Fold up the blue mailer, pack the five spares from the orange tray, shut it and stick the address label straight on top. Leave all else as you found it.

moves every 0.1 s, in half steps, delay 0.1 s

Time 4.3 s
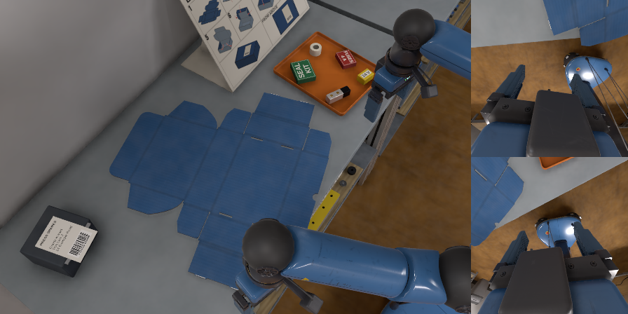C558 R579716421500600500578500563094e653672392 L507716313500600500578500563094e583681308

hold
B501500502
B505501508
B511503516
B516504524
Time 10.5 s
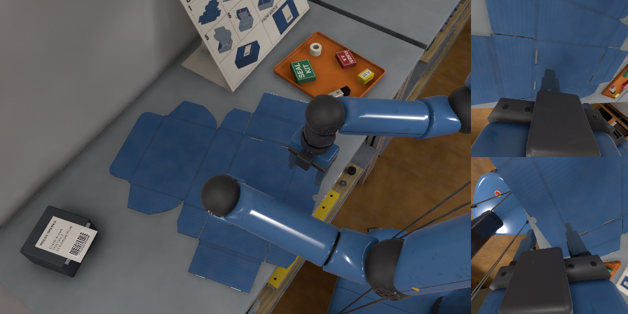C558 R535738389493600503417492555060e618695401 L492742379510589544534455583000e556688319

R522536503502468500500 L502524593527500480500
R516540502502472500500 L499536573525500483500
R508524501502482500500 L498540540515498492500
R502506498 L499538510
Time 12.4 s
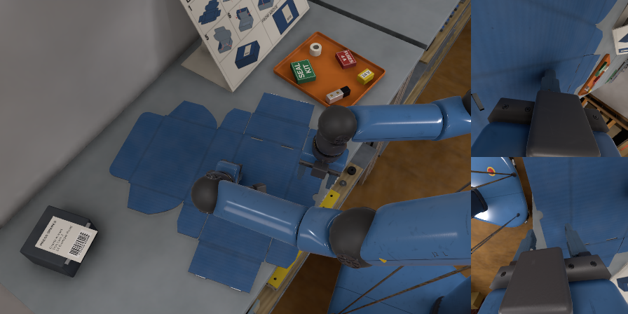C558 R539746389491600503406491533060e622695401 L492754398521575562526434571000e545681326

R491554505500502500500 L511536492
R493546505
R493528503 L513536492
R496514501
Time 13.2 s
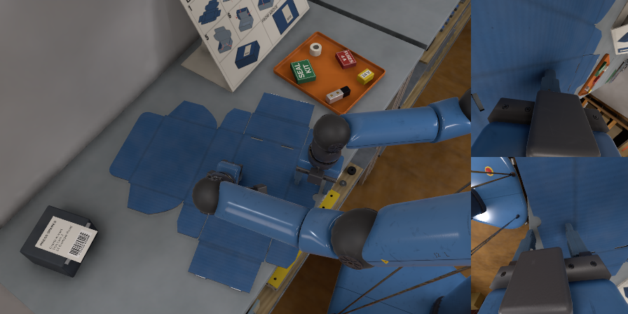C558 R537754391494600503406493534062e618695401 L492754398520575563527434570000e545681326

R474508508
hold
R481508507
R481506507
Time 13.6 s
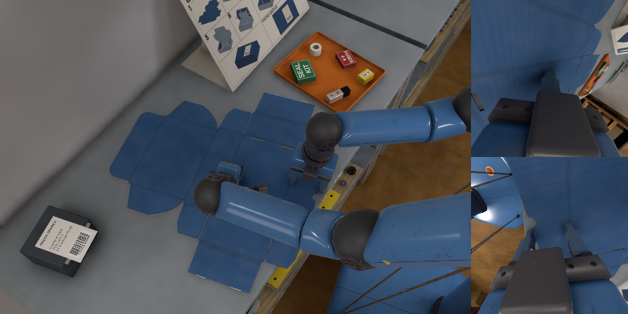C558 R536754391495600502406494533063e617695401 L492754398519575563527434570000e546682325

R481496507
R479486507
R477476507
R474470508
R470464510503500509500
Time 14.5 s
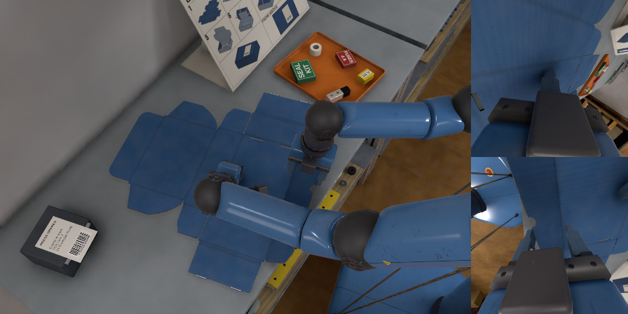C558 R532743392491600503406491533063e615694401 L492754398519575564527434570000e546682325

R534520487509502524500 L513538492
R539542486510500528500
R519546493510498530500
R487528504508500526500
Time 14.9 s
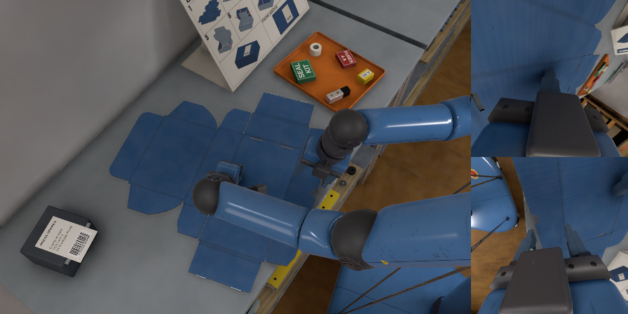C558 R538748390473596510410471532060e633695404 L492754398520575563526434570000e545681325

R466502511506500517500
R464474513501500506500
R466454511499500496500
R455450516497500493500
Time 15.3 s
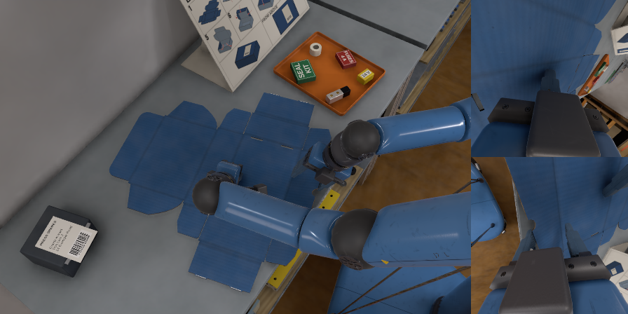C558 R533744392465593513413462531061e630695403 L492754398520575563526434570000e545681326

R447456518497500491500
R438468523497500491500
R434482524495500491500
R432498524497500491500
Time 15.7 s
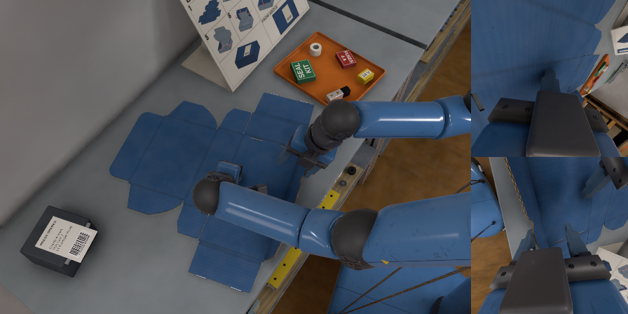C558 R523738396470595511411468532061e616694401 L492754398520575563526434570000e545681325

R434512522497500493500
R444524520497500493500
R455532516
R464540513498500498500
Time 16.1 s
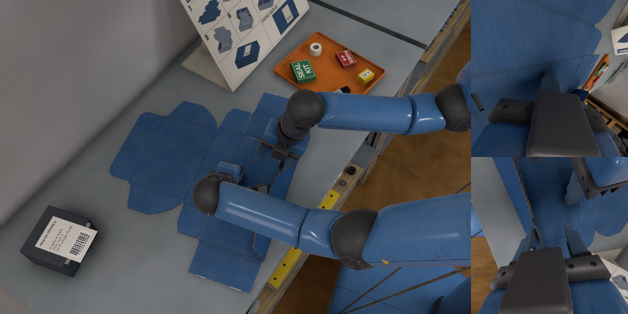C558 R511740400476597509409474532061e603692401 L492754398520575563526434570000e545681325

R472542510499500496500
R483534508
hold
hold
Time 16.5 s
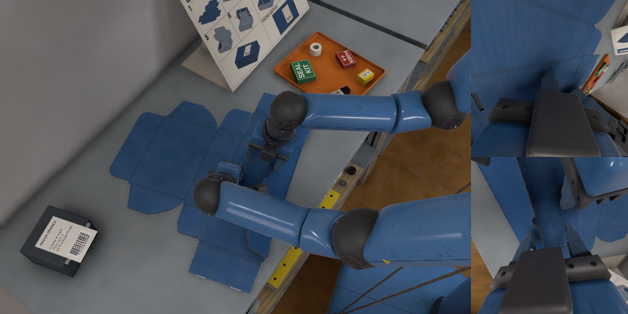C558 R508744401479597508408477533061e599690401 L492754398519575563527434570000e545681326

hold
hold
hold
hold
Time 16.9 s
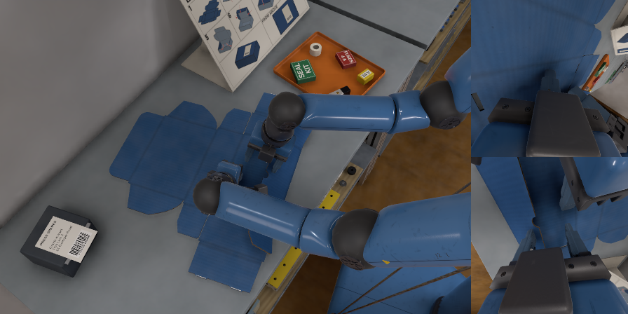C558 R507745401479597508408477533061e599690401 L492754398520575563526434570000e545681326

R501474506497514506500 L509536497
R517432509493528507460 L506536501
R541428520491534509460
R570448535489534506460
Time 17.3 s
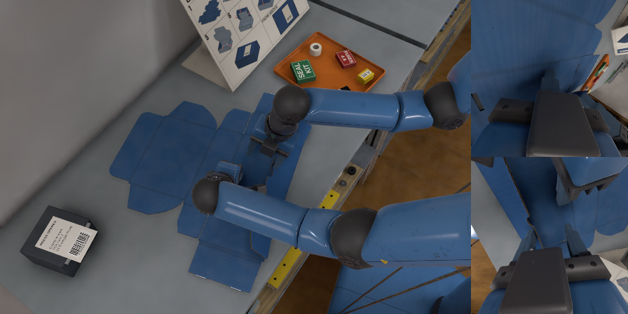C558 R511735402476597507414475546060e605692402 L492754398521575563525434571000e545681326

R587468541487532504500
R591480542487532504460
R595490543490532502470
R595498543490532502500
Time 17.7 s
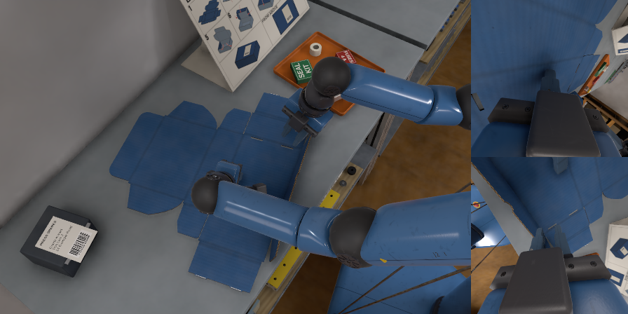C558 R531728411472596505430477567009e625695403 L492754398521575562525434571000e544681326

R595504543490532502500
R591512540490530502500
R570538533491524503500
R541564526494516501500
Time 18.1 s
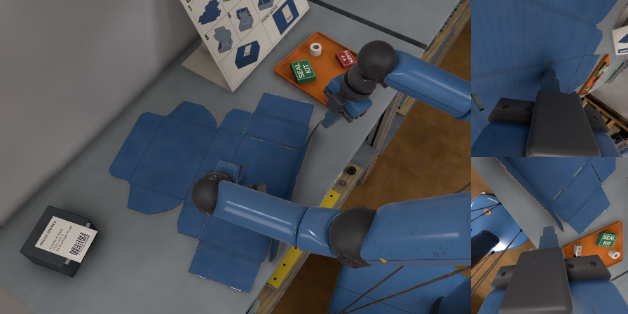C558 R552729419470595504448481583000e645694398 L492754398521575562525434571000e544681326

R503580523498508500500
R469584520
R448574521500502500500
R442558524498504500500
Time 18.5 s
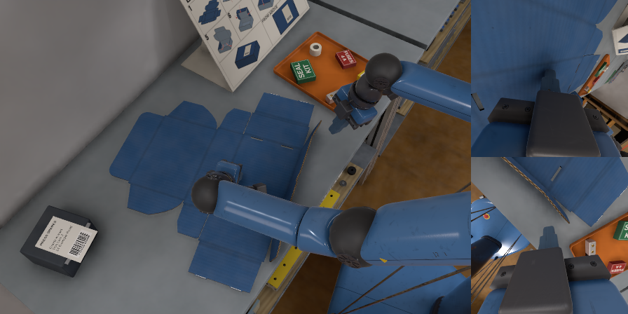C558 R551746424470595504453482586000e643694398 L492754398521575562525434571000e544681326

R445528528496512499500
R447502530494518499500
R444490524492522499500
R439488515488526500500
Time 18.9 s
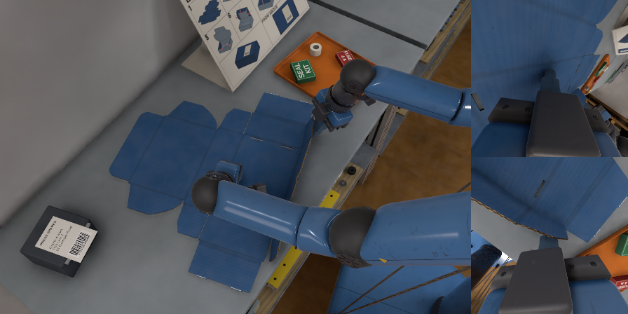C558 R540750429470595503462485591000e631695402 L492754398521575562525434571000e544681326

R436490498484528500500
R434492484480528499500
R438494466476528496500
R451496452476528496500
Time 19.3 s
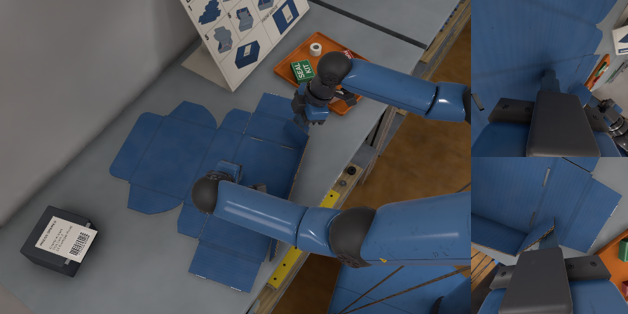C558 R527747427471596497483498599000e618695405 L492754398521575562526434571000e544681326

R466502440476528496500
R483506437477530494500
R503510438477530492500
R517514444477526492500
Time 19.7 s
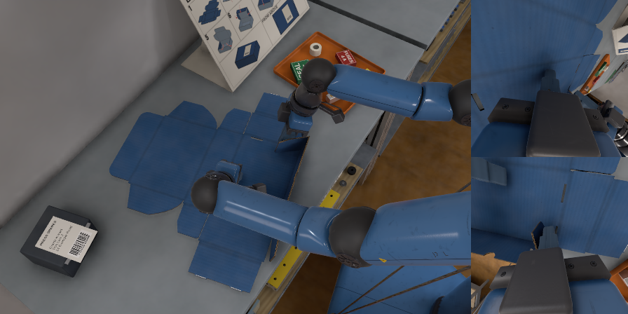C558 R522747413472595487506515599000e616694405 L492754398521575562525434571000e544680326

R511512465484514496500
R499500492
R489462504501504496500
R482424509503506490500
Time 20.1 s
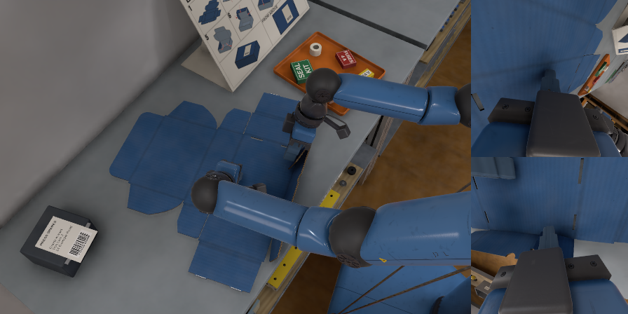C558 R525747407473595481516523596000e618695404 L492754398521575562526434571000e544680326

R470418524504504486500
R459434542502506486540
R448460563502506486540
R440486578504504486540
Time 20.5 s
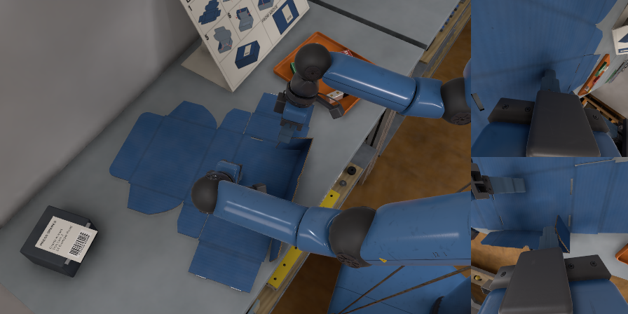C558 R519730413480597485523519595000e603691408 L492754398521575562526434571000e544680326

R435504583504506488540
R437518584504506488540
R439536580504506488538
R443550572504506488500
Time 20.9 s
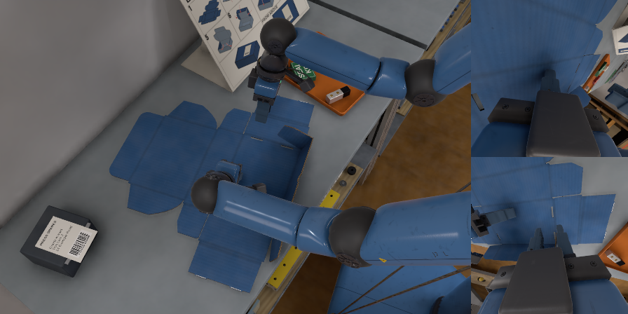C558 R506731430489599488528514595044e585683416 L492754398521575562526434571000e544680326

R450558563505504491500
R455560558505504493500
R463568543503504494500
R476578523503502496500
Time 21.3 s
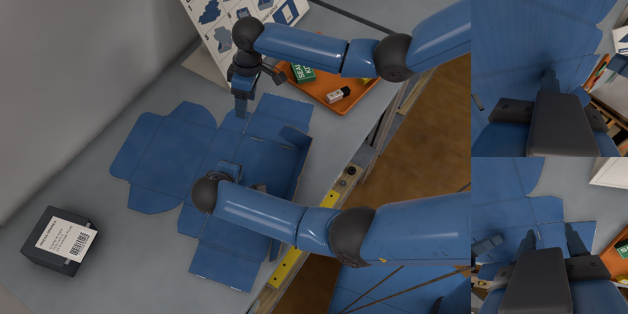C558 R496743443496600491532510594060e570671423 L492754398521575562526434571000e544680326

R487568508
R491544503
R494524501
hold
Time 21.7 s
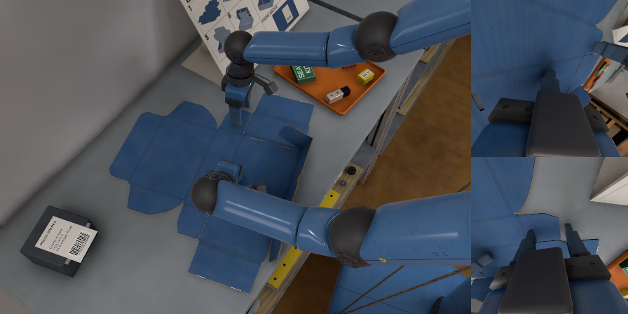C558 R494754445497600492533508594060e565665425 L492754398521575562526434571000e544680326

R491510493
R487510480
R485510476498500500500
hold
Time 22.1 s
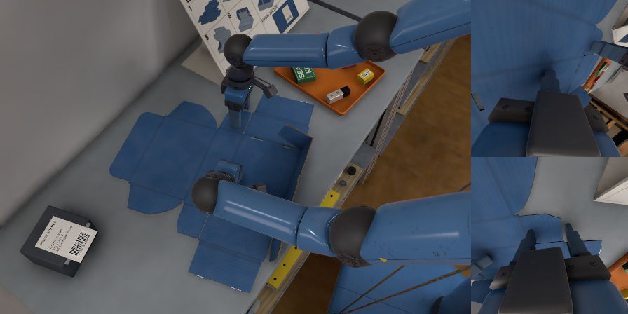C558 R493754443497600493533507594061e564665424 L492754398521575562526434571000e544680326

hold
R493506493
R491496493
R491482491
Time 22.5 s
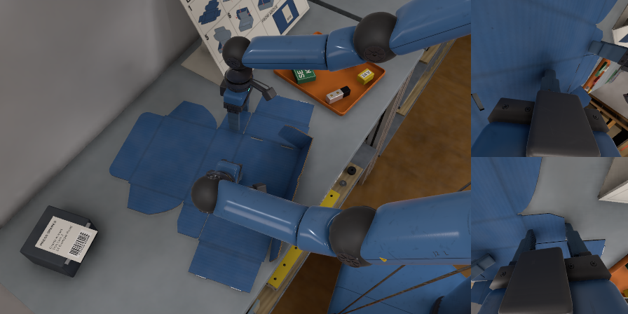C558 R493754442497600494533507594062e565666423 L492754398521576562526434571000e544681326

R490474488
R488474484
R485470478492500501500
R482466469488500502500
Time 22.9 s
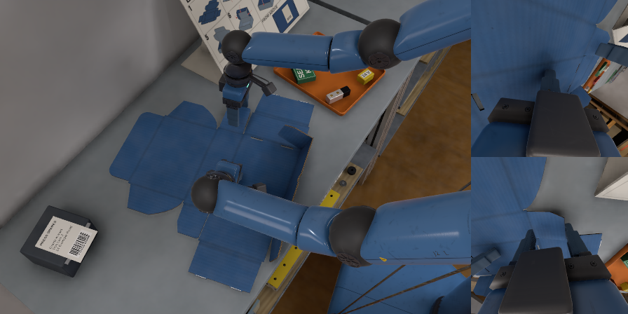C558 R493747441497600493534507594062e567669422 L492754398521575562526434571000e544680326

R478464456485500506500
R476468446483498506500
R473482439483498506500
R471496435483498506500
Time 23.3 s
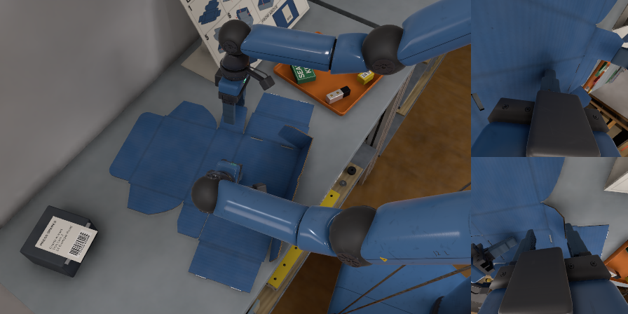C558 R490737432494599485533516593061e568670419 L492754398521575562526434571000e544680326

R471514435483498506500
R473530439485500504500
R475550448494500501500
R480566459500498500500
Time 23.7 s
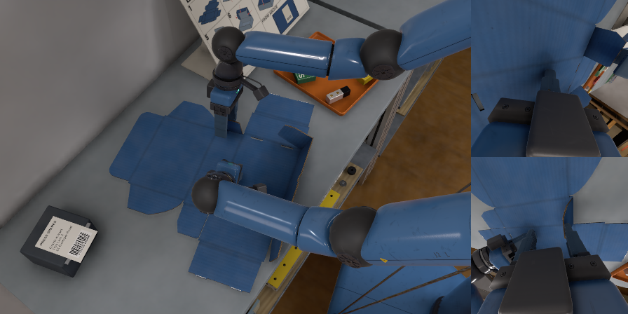C558 R485737418492597477533524591060e565669415 L492754398521575563526434570000e544680326

R480562471504498501500
R487560480506500499500
R491538491
R492510499
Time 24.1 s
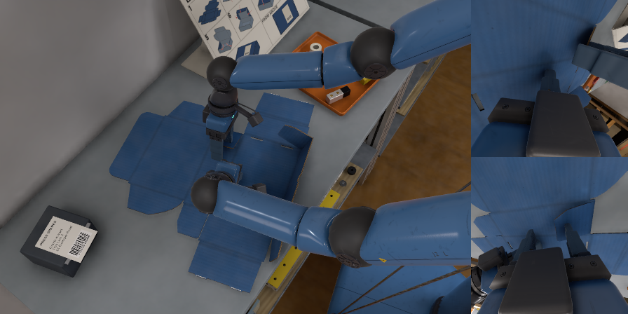C558 R483750412493598481533521592060e560663413 L492754398521575562526434571000e544680326

R495470507502500498500
R498438512
R505426523502500498500
R516422541505500497500
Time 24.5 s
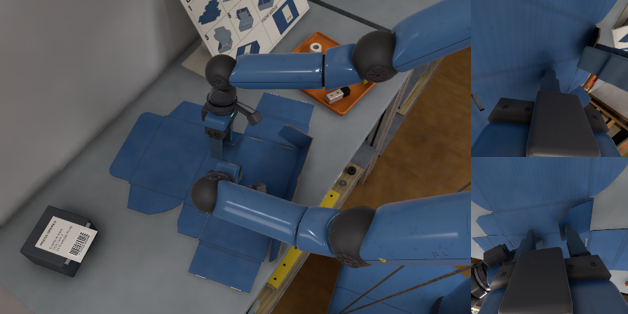C558 R483740413493598482533519593060e565669413 L492754398521575562526434571000e544680326

R530434557505500497500
R546456572505500497500
R561480578505500495500
R570502575505500495500
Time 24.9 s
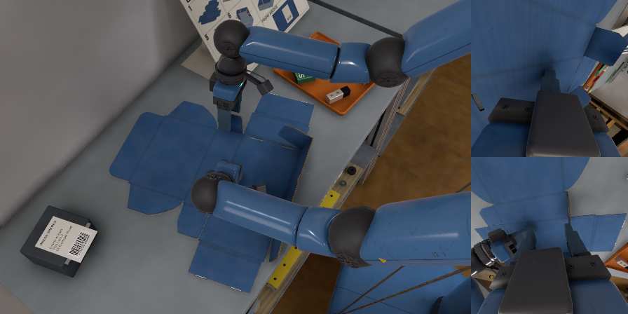C558 R492726426494599486533515593060e574676417 L492754398521575562526434571000e544680326

R574516574505500497500
R578522572505500497500
R574530570505500495490
R569542565505500495500
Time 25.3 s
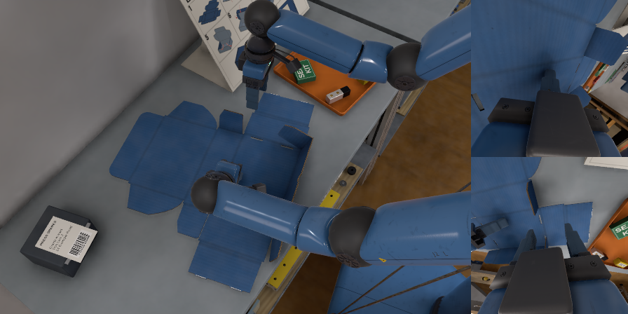C558 R510729442495599490533511594060e587683420 L492754398521575562526434571000e544680326

R564558560505500497500
R556572555505500497500
R544582543505500497500
R523588524504500499500
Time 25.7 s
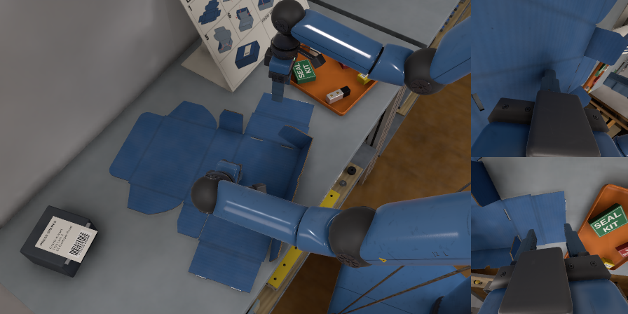C558 R525742454498600493533507594050e596687420 L492754398521575562526434571000e544680326

R507576509
R498550502
R494526501
hold
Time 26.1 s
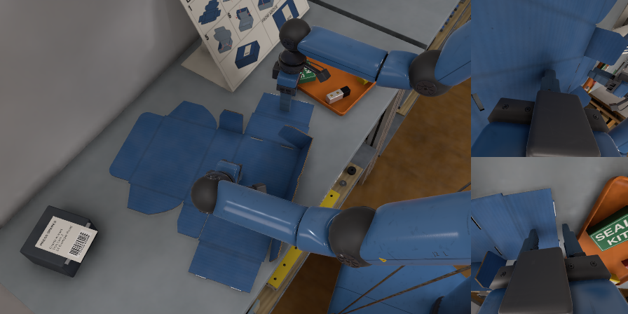C558 R527755456498600495533506594050e597688420 L492754398521575562526434571000e544680326

R491510495
R487510478
R484510471
R489510482
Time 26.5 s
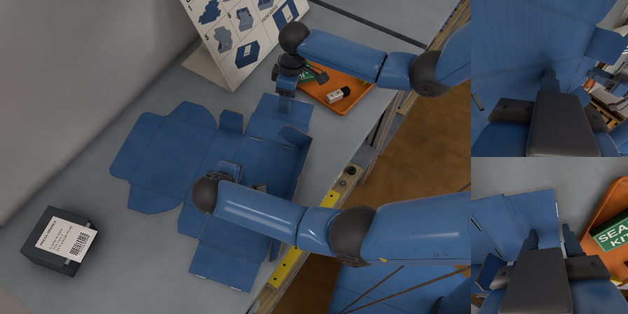C558 R526755453498600496533504594051e597688419 L492754398521575562526434571000e544680326

hold
hold
R492498489
R490486486
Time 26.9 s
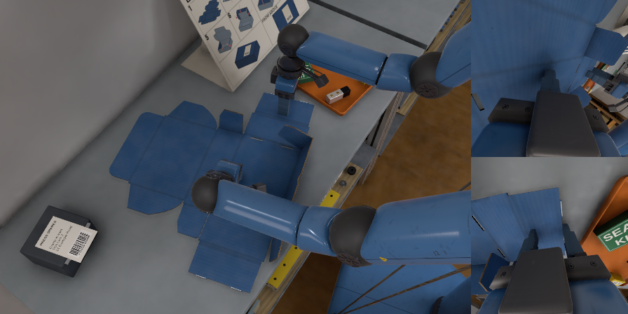C558 R526754453498600496533504594052e597688419 L492754398521576562526435571000e544680326

R490478486
R489474482
R487472478494500501500
R484470473490500502500
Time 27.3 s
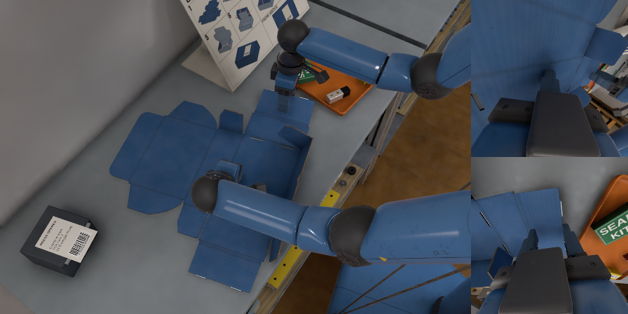C558 R526748452498600497534504594052e597688418 L492754398521576562526435571000e544680326

R483472467488500502500
R484478469490498502500
R495494503
R508514540492500501500
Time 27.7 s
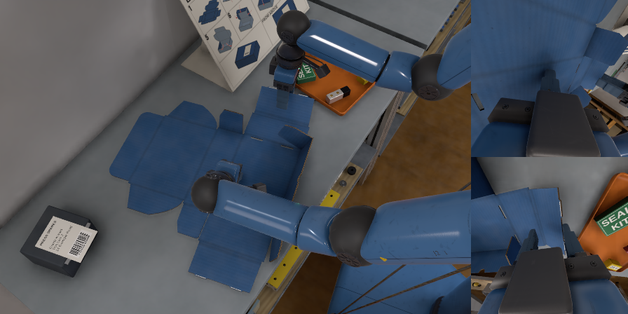C558 R524741448496600493533508594051e597688418 L492754398521575562526434571000e544680326

R511534550488502502500
R506546539485500504500
R501546520489500504500
R496538501493500503500
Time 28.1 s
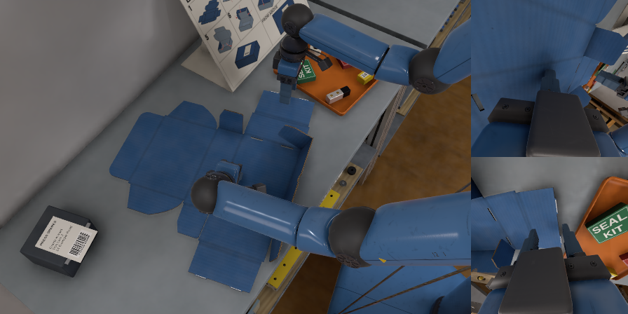C558 R527748457494599485533516593050e597687423 L492754398521575562526434571000e544680326

R487520480
R481502465
R481478463502500498500
R482460461505500497500
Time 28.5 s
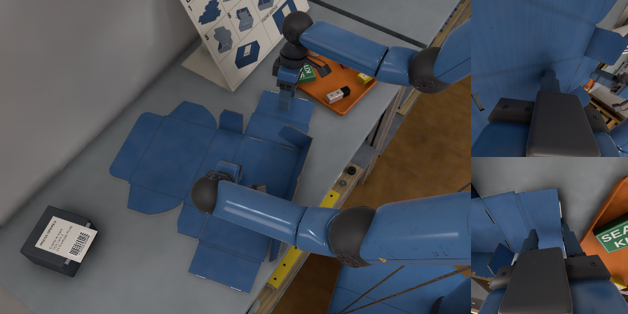C558 R526750453493599484533517593053e597688421 L492754398521575562526434571000e544680326

R477462448505500497500
R473474439507498495500
R474486444515500494500
R478498456519500493460
